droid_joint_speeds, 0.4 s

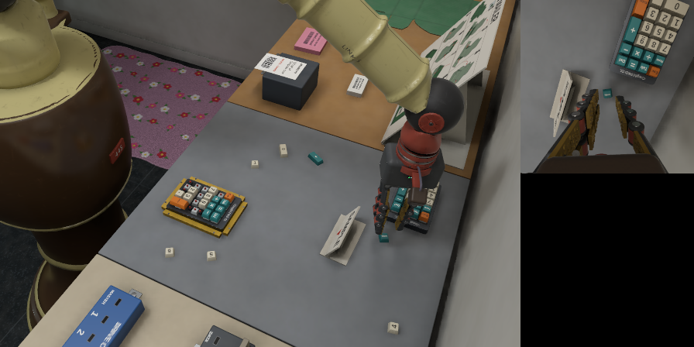R joints 3 56 20 50 0 54 -104, 802 -42 63, -2 0 -100, 98 18 -2, 27. Torso joints 290. Base. Camera 708 -622 779, -18 65 -74, 96 27 0

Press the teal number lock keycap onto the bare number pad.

[0.00, 0.10, -0.01, -0.07, 0.00, -0.02, -0.19, 0.80, 0.000, 0.000, 0.000, 0.000]
